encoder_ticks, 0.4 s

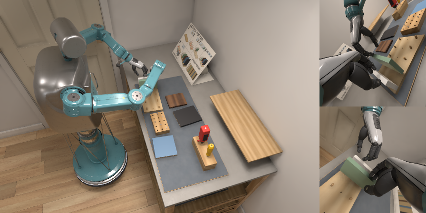R joints 81 2 -75 59 91 -63 -37, 529 90 146, 0 0 -100, 5 100 0, 30, tips 16 24 124, 21 69 125, 4 69 125. L joints 65 60 -76 131 34 -61 52, 454 175 134, 16 -1 -99, -89 44 -15, 30, tips 15 -24 124, 21 -70 125, 4 -69 126. Torso joints 325. Base. Camera 280 -999 1219, 16 61 -78, 97 -26 0
2972,2074,1193,2724,3080,1326,1628,30,16,24,124,21,69,125,4,69,125,2793,2731,1188,3541,2434,1356,2637,30,15,-24,124,21,-70,125,4,-69,126,325,0,0,2048

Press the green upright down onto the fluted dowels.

2972,2071,1194,2714,3080,1326,1624,30,16,24,124,21,69,125,4,69,125,2861,2626,1199,3533,2583,1234,2614,30,15,-24,124,21,-70,125,4,-69,126,325,0,0,2048
